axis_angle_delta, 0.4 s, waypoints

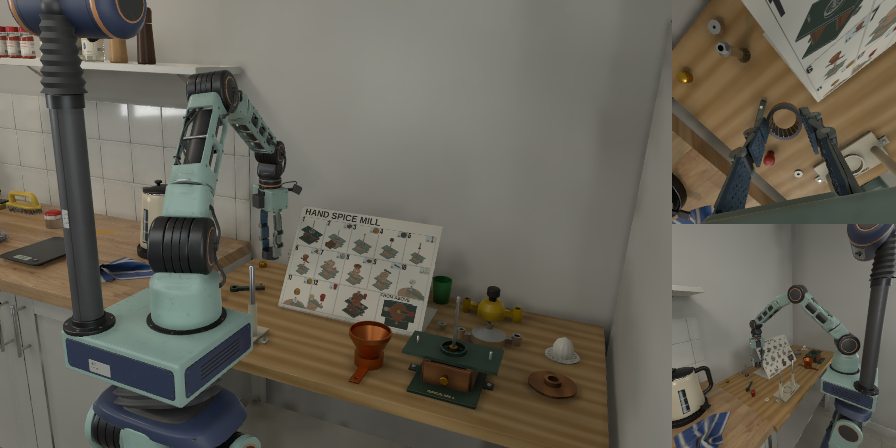R 580 145 158, 4 2 -100, -42 -91 -3, 49. Base. Camera -745 -656 706, 87 39 -29, 42 -91 3

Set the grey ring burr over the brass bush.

position: -7.7 -11.4 6.0; rotation: -0.01 0.12 -0.99 13.7; gripper: 3.9
base: 0.0 0.0 0.0
